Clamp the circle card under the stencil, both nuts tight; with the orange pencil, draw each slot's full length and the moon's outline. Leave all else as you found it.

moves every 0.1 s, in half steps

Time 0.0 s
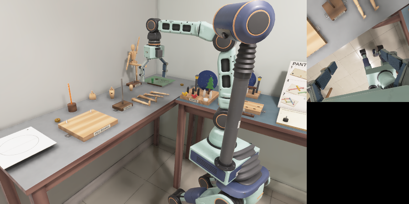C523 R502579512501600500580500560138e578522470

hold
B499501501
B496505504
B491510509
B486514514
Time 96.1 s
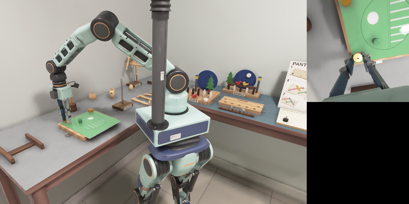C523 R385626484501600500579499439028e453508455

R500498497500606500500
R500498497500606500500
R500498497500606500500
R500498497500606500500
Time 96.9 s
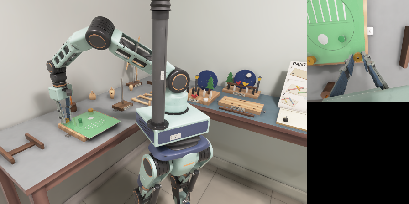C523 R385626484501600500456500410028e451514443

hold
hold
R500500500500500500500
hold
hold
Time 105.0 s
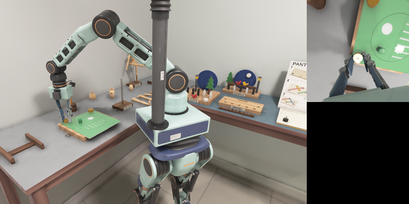C523 R385626484501600500597499477029e454507459

R500498497499606501500
R500498497499602501500
R498498496500590500500e494512465
R498498496500574500500
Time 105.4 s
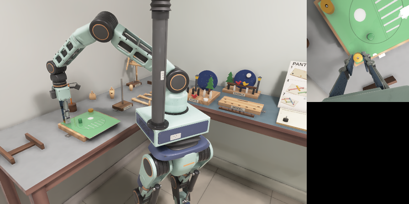C523 R386626484501600500560500420029e453509453

R498498496500566500500
R498498496500564500500
R497498497500548500500
R497498497499532501500
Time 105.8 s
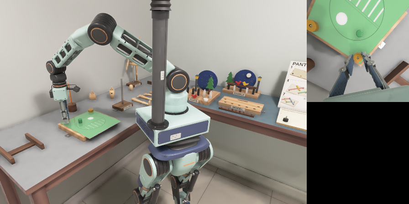C523 R386626484501600500525500403029e452511449

R497498497499526501500
R500498497500524500500
R500498497500524500500
R500498497500524500500
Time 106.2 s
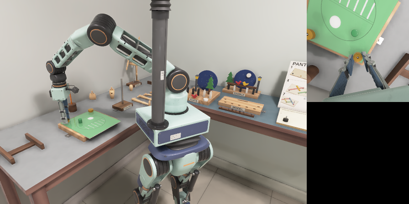C523 R385626484500600500508500400030e452512447

R500498497500522500500
R500498497500522500500
R501498499500522500500
R501500499500522500500
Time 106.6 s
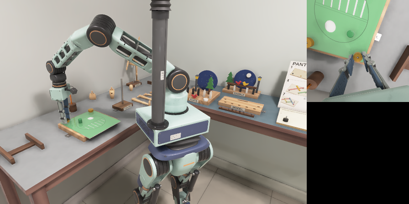C523 R385626484500600500492500400029e452512446

R500500497500522500500
R500500497500526500500
R500500497500540500500
R500500497499550501500
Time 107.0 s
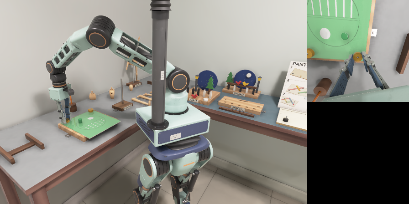C523 R385626484500600501471501404028e451513444

R503500497500536500500
hold
R501500496499506499500
R500500500500500500500
